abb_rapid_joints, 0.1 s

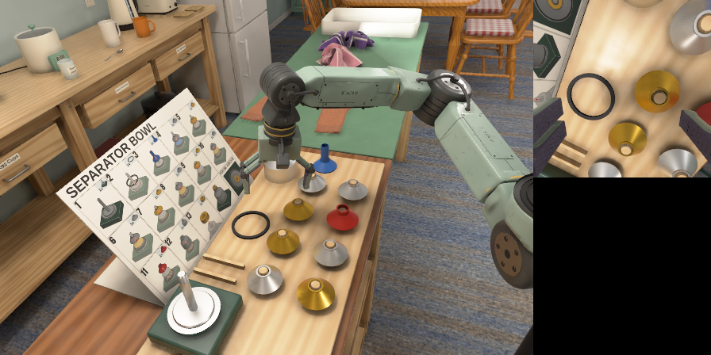R joints 63 104 -71 103 -75 99 -73, 712 -68 106, 12 2 -99, -88 -46 -12, 120. Torso joints 591. Base. Camera 418 532 648, 37 -70 -61, -91 -40 -9
MoveAbsJ [62.9,104.1,-71.1,102.8,-75.4,98.7,-73.4], vmax, fine, tool0;
g_MoveTo 119.9;
Set_torso [591.3];
Set_base [0.0,0.0,0.0];

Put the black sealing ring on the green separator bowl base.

MoveAbsJ [57.0,104.3,-73.1,97.6,-76.0,100.4,-82.1], vmax, fine, tool0;
